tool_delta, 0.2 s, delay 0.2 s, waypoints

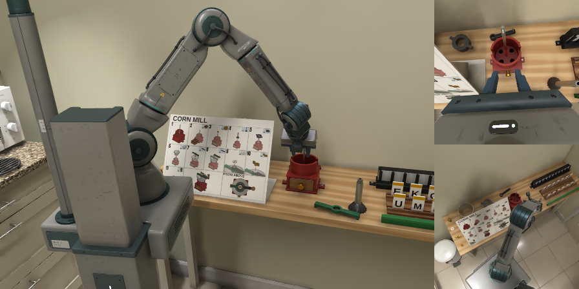R 254 548 1169, 20 81 56, 94 0 -34, 38. Base. Camera 727, -3 39 92, 100 6 0

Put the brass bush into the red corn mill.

R499500501500500500500 B487500500
